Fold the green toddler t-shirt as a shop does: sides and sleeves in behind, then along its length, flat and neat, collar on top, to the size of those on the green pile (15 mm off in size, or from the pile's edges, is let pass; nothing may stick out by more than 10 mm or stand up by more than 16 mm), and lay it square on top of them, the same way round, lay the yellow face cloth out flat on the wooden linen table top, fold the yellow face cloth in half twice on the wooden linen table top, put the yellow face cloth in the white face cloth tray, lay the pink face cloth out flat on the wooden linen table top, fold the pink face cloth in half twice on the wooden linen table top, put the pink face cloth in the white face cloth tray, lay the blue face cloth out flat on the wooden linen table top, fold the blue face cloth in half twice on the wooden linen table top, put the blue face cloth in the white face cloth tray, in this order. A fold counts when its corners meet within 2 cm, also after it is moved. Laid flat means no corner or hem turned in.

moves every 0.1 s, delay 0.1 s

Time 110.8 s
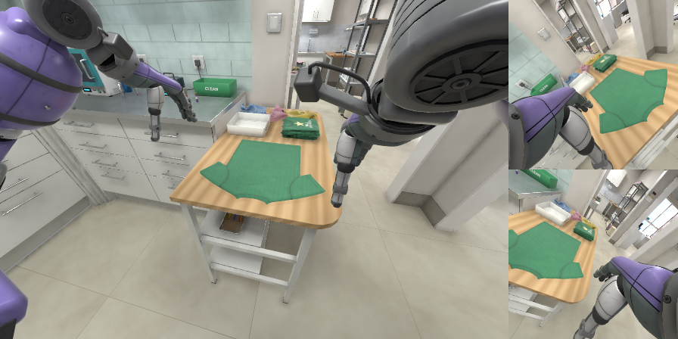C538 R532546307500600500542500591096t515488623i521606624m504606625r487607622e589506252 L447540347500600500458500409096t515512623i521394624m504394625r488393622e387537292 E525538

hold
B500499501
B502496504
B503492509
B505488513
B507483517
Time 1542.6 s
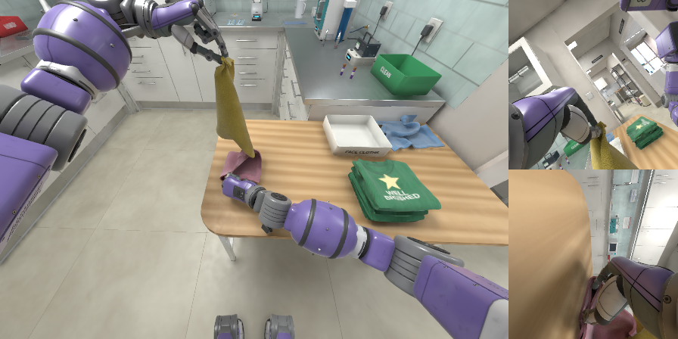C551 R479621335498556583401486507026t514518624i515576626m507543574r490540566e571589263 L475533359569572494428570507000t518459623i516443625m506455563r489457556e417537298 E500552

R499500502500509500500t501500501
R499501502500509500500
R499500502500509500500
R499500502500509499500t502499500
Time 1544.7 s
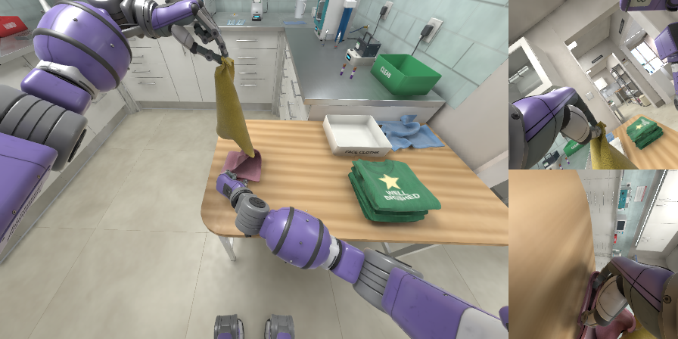C551 R478622337522555581405493531032t515514624i515579626m507543574r490540566e558596259 L475533359569572494428570507000t518459623i516443625m506455563r489457556e417537298 E500552

R498501500t502495500i500505500
R498500500499499500500t502495500
R498500500499498500500t503494500i501504500
R499500501500498499500i501503500
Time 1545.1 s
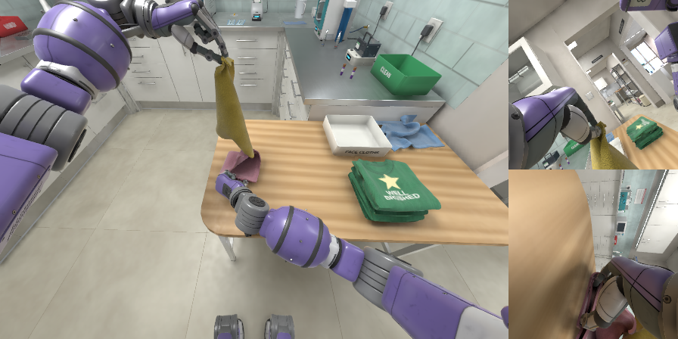C551 R477622337520556580404493529039t515510624i515584625m507543574r490540566e558596260 L475533359569572494428570507000t518459623i516443625m506455563r489457556e417537298 E500552

hold
R499501500
hold
Rt502499500i500501500
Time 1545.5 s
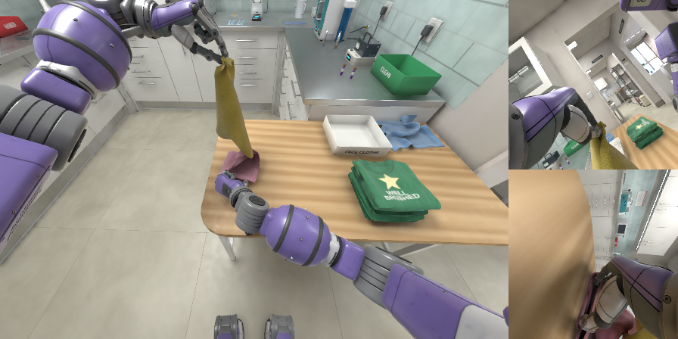C551 R477622337520555581404494527041t515508624i515585625m507543574r490540566e558595260 L475533359569572494428570507000t518459623i516443625m506455563r489457556e417537298 E500552

R500500500t502499501
Rt502500501
Rt502499501
R500501500500499501500
R499501500t502497500i500503500
R499501500500498500500
R498501501t502496500i499504500
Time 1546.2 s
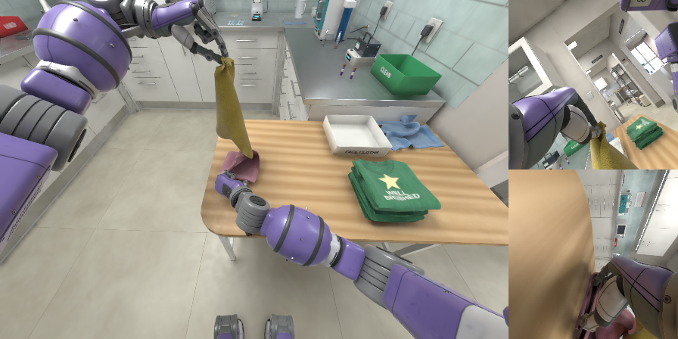C551 R477622337519555581404494527042t515508625i515585625m507543574r490540566e558595260 L475533359569572494428570507000t518459623i516443625m506455563r489457556e417537298 E500552

R498500501499498500500i499504500
Rt502496500i500505500
R499501500500498500500
R499501500t502496500i500504500
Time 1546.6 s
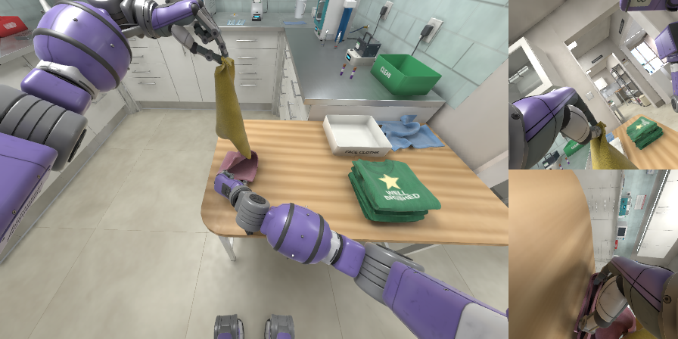C551 R476622337517556581403494524047t515504625i514589625m507543574r490540566e558595262 L475533359569572494428570507000t518459623i516443625m506455563r489457556e417537298 E500552

R499501500500499500500i500503500
R499501500499499500500t502496500i500504500
R499501500499498500500
R499500501500498500500t501502500i500498500
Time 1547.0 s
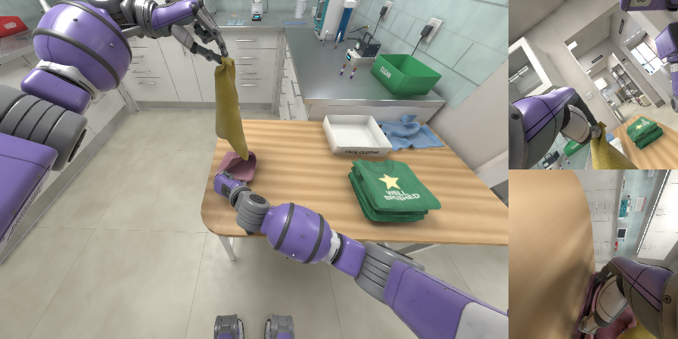C551 R475622337516556581403495523050t515502625i514592626m507543574r490540566e559594262 L475533359569572494428570507000t518459623i516443625m506455563r489457556e417537298 E500552

R499500501t501508500i501492500m500500498r500500498
Rt501513500i501487500m500500497r500500497
Rm500500497
Rt501508500i501493500m500500497r500500497
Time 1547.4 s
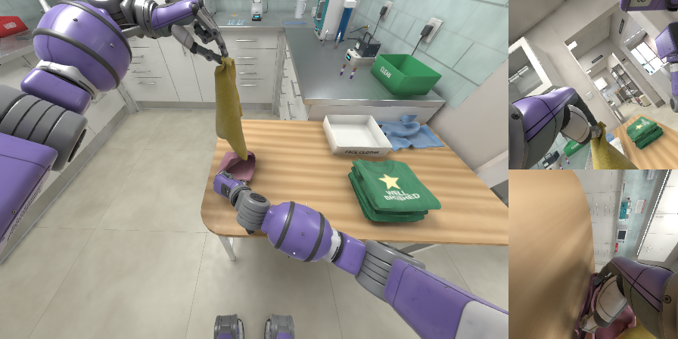C551 R475622337515556582402495521041t514508625i515586626m507543572r490540564e559594263 L475533359569572494428570507000t518459623i516443625m506455563r489457556e417537298 E500552

Rt501505500i501495500m500500497r500500497
Rm500500497
Ri500497500r500501498
Rt501502500r500501500
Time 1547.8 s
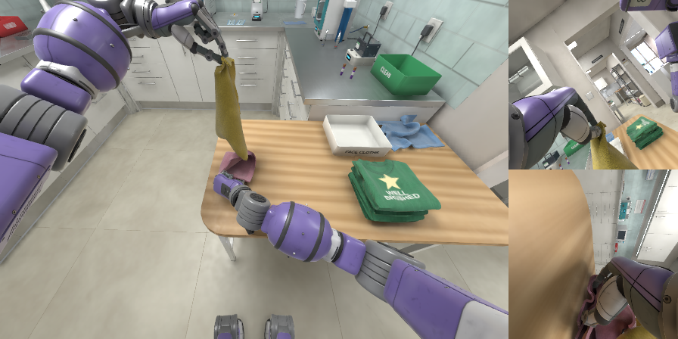C551 R475622337515556582402495521030t515516625i515579626m507543568r490540561e559594263 L475533359569572494428570507000t518459623i516443625m506455563r489457556e417537298 E500552

Rm500500501r500500501
Rt500502500i500498500m500500502r500500502
Rm500500503r500500502
Rr500500502
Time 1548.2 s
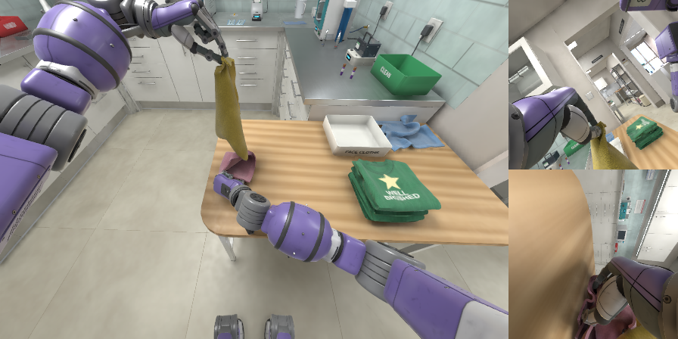C551 R475622337515556582402495521028t514517625i515578626m507543570r490541562e559594263 L475533359569572494428570507000t518459623i516443625m506455563r489457556e417537298 E500552

Rm500500502
Rr500499502
Ri500498500m500500501
Rr500500501
Rm500500501
Rt501502500
hold
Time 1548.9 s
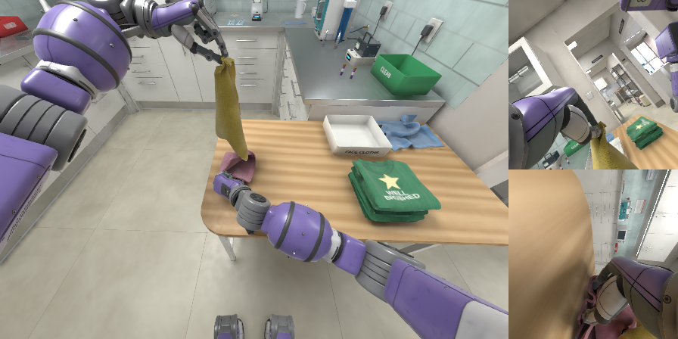C551 R475622337515556582402495521027t514517625i515576626m507543572r490540565e559594263 L475533359569572494428570507000t518459623i516443625m506455563r489457556e417537298 E500552

hold
Ri500498500
hold
Rt500498500i500501500
R501501500t501500500i501500500m500500501r500500501
Rt501494500i501505500
R501500500t500499500i500501500m500500501r500500501
R501500500t500493500i500505500e503497503
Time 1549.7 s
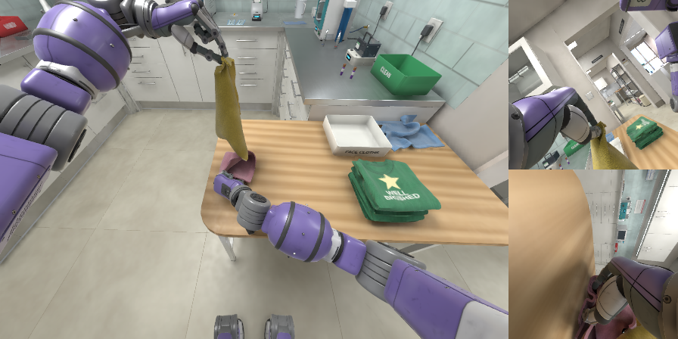C551 R475622337515556582402495521027t515517625i515577626m507543573r490540565e559594262 L475533359569572494428570507000t518459623i516443625m506455563r489457556e417537298 E500552

Rt501497500i500502500
R501501500t501491500i500507500
R501501500t501496500i500504500
Rt502491499i501509499
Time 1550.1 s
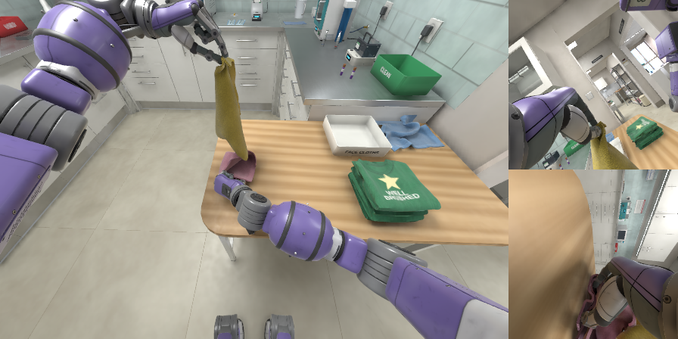C551 R475622337515556582402495521037t514510625i514583626m507543574r490541566e560593263 L475533359569572494428570507000t518459623i516443625m506455563r489457556e417537298 E500552

R501500500i501506499
R501500500500499500500t502488499i501511499
R502500500t502492500i501506500
Rt502490500i501510500
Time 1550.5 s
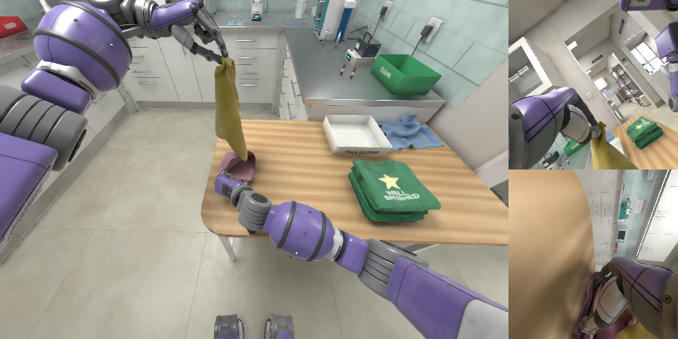C551 R476622337514556582402495521049t515503624i515591625m507543574r490541566e560593263 L475533359569572494428570507000t518459623i516443625m506455563r489457556e417537298 E500552

Rt502494500i501506500
Rt501492499i500507499
R500499499500500499500
R500498498t501496499
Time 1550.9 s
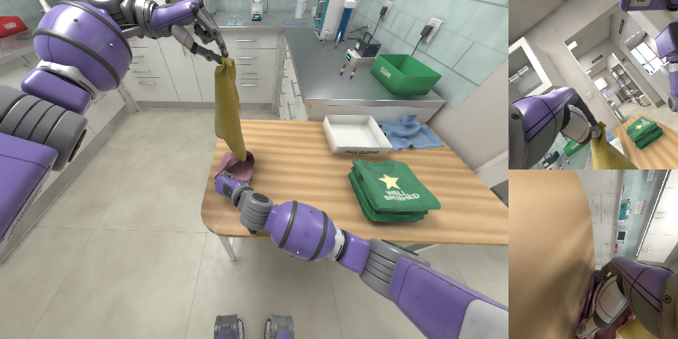C551 R476622337514556582402495520061t515494624i516599625m507543574r490541566e561593263 L475533359569572494428570507000t518459623i516443625m506455563r489457556e417537298 E500552

R499497498500499499500t501500500i500501500
R500497496499499499500t500506501i500496501
R500496493499499499500t499512502i500489502m500500499r500500499
R500497491498499500500t499512502i500488502m500500497r500500497
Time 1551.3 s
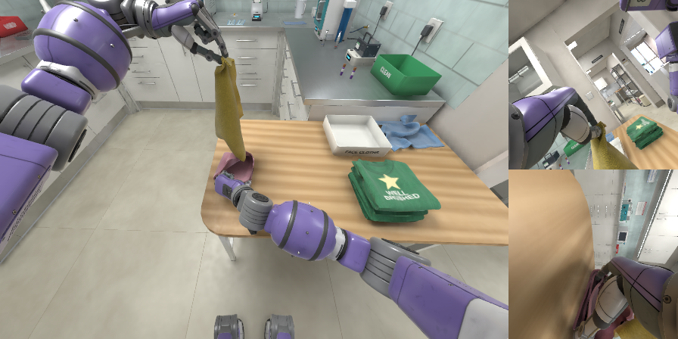C551 R476621335514556581402497519061t516494624i515599625m507543574r490541566e562592264 L475533359569572494428570507000t518459623i516443625m506455563r489457556e417537298 E500552

R500497491498498500500i500493501
R501497492498498500500t500502500m500500497r500500497
R501497492t500495499i500505499m499500500r500500499
R504496488497499500500t500493499i500507499m500500504r500500504
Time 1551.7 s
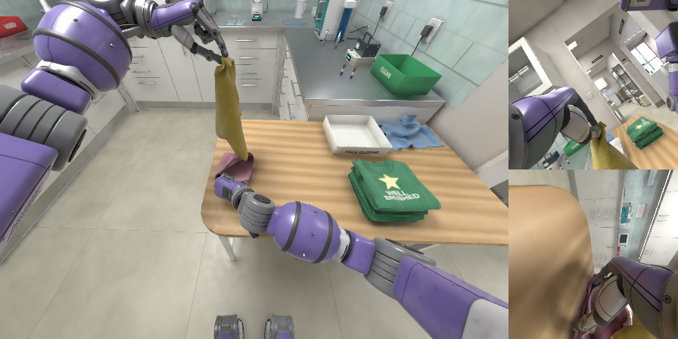C551 R476620332513558580402497517047t515504625i516589626m507543571r490541563e563592264 L475533359569572494428570507000t518459623i516443625m506455563r489457556e417537298 E500552

R507493482496498501500
R509491480496497501500r500500503
R510491479496497501500
R507494485496498501500
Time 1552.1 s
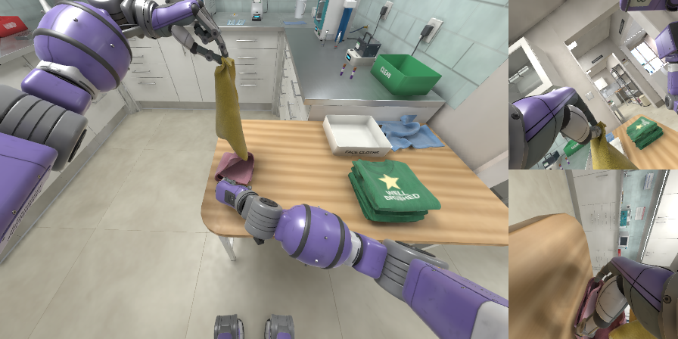C551 R478617326510562578401497515057t515498624i515596625m507543574r490540566e568591262 L475533359569572494429570507000t518459623i516443625m506455563r489457556e417537298 E500552

R504497492
hold
hold
hold
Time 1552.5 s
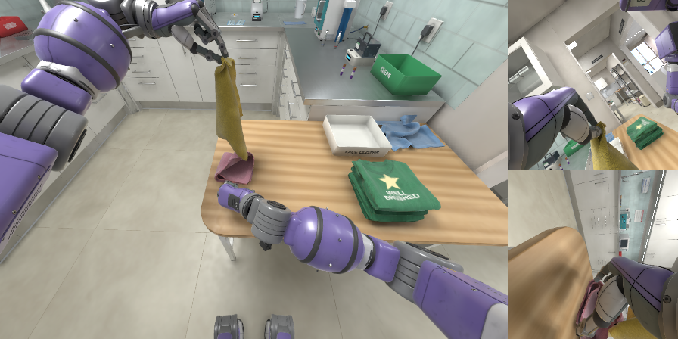C551 R480616321508565576401497513057t515497624i515596625m507543575r490540566e571590261 L475533359569572494429570507000t518459623i516443625m506455563r489457556e417537298 E500552

hold
hold
hold
hold
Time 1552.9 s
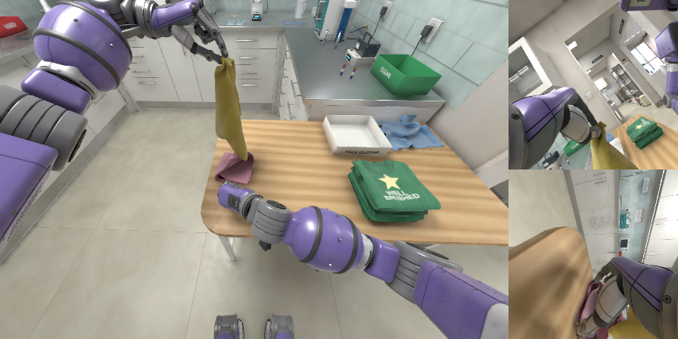C551 R480616322508565576401497513057t515497624i515596625m507543575r490540566e571590261 L475533359569572494428570507000t518459623i516443625m506455563r489457556e417537298 E500552

hold
hold
hold
R499502502500497501500t500503500i500497500
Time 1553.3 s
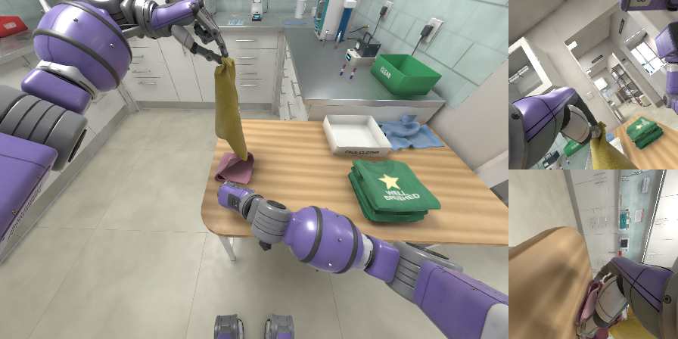C551 R480616322508565576401497513057t515497624i515596625m507543575r490540566e571590261 L475533359569572494428570507000t518459623i516443625m506455563r489457556e417537298 E500552

R499504504500495502500t500506501i500495501m500500499r500500499
R499506505501493502500t500503500i500498500m499500500r500499500
R499506506501491503500t500506500i500495500
R498506507500490503500t500509500i500491500
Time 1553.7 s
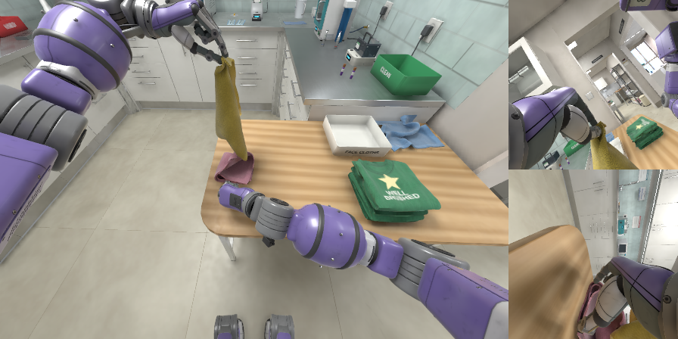C551 R479617323500564577400494505051t515502625i516592626m506543574r490540566e573589262 L475533359569572494428570507000t518459623i516443625m506455563r489457556e417537298 E500552

R498506506500491503500t500502500i500499500
R499505506500492503500t500507500i500495500m501500498r500501498
R499504504500494502500t500502500i500498500m501500500r500501500
R500502503500496501500t500503500i500492500
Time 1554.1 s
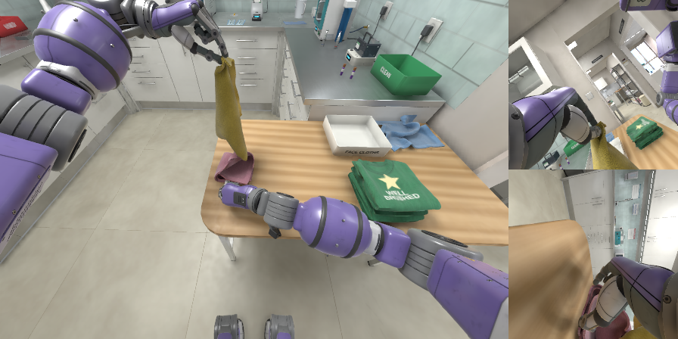C551 R478620326488564576401490492039t515510625i516585626m506543573r490540565e577584266 L475533359569572494428570507000t518459623i516443625m506455563r489457556e417537298 E500552

R500501501t500503500i500497500r500500501
Ri500497500
Rt500503500i500498500
Rt500501500
Rt500505499i500494499m500500499r500500499
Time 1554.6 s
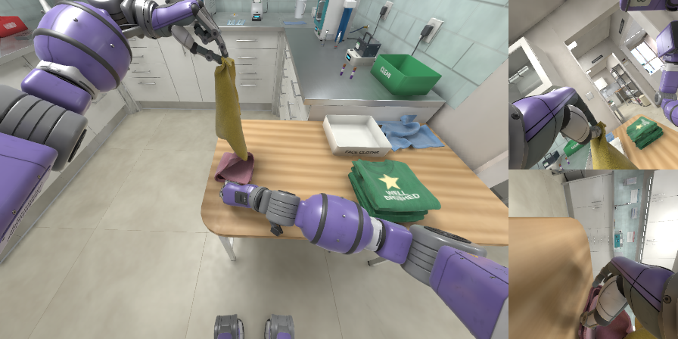C551 R478620326486564576401490491034t515513625i516580626m507543574r490540566e578584267 L475533359569572494428570507000t518459623i516443625m506455563r489457556e417537298 E500552

R499500500t500501500i500499500m499500500r500499500
R498500502r500500501
R497499503r500500501
R497499504
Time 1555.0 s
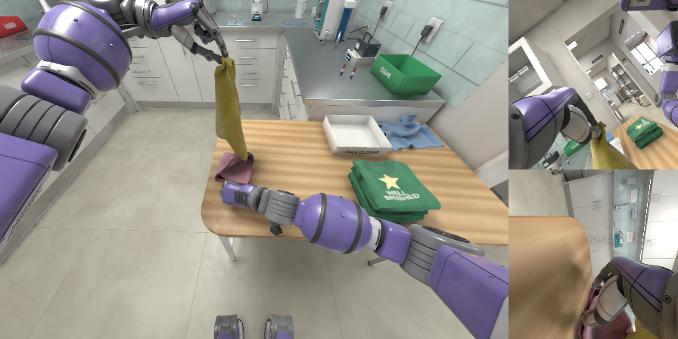C551 R478620327486564576401490491032t515514625i516579626m506543574r490540566e577584267 L475533359569572494428570507000t518459623i516443625m506455563r489457556e417537298 E500552

R497499504
R499499505
R501499505
R502500505
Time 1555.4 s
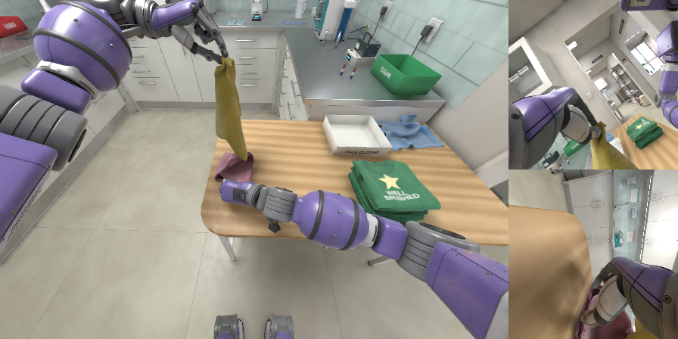C551 R477620329486564576401490491032t515514625i516579626m506543574r490540566e576583269 L475533359569572494428570507000t518459623i516443625m506455563r489457556e417537298 E500552

R502500504
R502500504
R501500504
R501500504
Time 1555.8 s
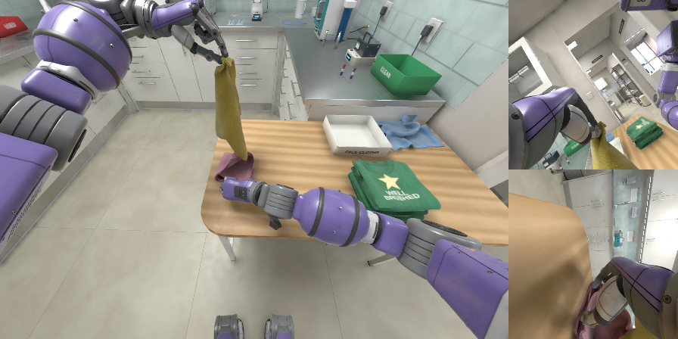C551 R478620330486564576401490491032t515514625i516579626m506543574r490540566e576582269 L475533359569572494428570507000t518459623i516443625m506455563r489457556e417537298 E500552

R501500503
R502500498
R501500493
R500500489
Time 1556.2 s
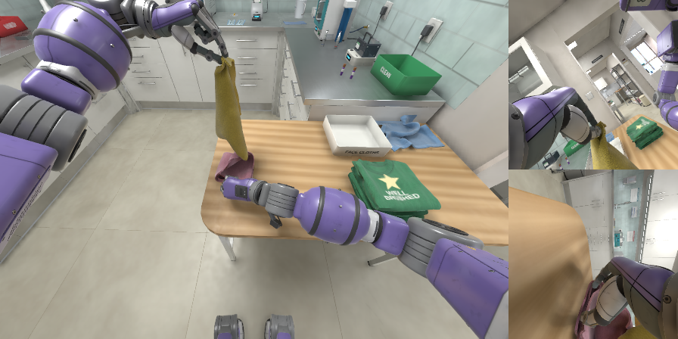C551 R478620330486564576401490491032t515514625i516579626m506543574r490540566e577582270 L475533359569572494428570507000t518459623i516443625m506455563r489457556e417537298 E500552

R500499488
R501500489
R501499490
R500500494
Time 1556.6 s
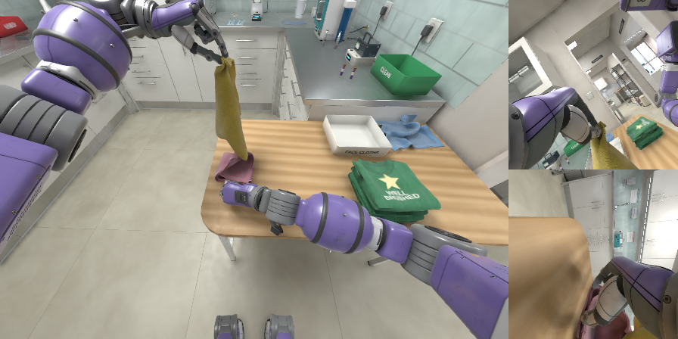C551 R478619326486564576401490491032t515514625i516579626m506543574r490540566e578583267 L475533359569572494429570507000t518459623i516443625m506455563r489457556e417537298 E500552

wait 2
R500500500
hold
L503500498
L505501496
